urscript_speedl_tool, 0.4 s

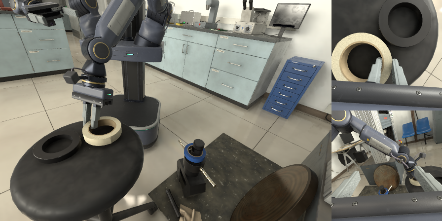R -378 33 627, 88 7 -47, -48 21 -85, 110. L -216 309 375, -11 93 -34, -95 0 32, 19. Camera 900, 4 54 84, 100 -8 0

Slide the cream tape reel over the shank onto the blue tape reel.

speedl(in_tool([0.000, 0.000, 0.000, 0.00, 0.00, 0.00]), a=5) # right
rq_move(0) # right
speedl(in_tool([0.033, -0.001, -0.086, 0.00, 0.00, 0.00]), a=5) # left
rq_move(255) # left
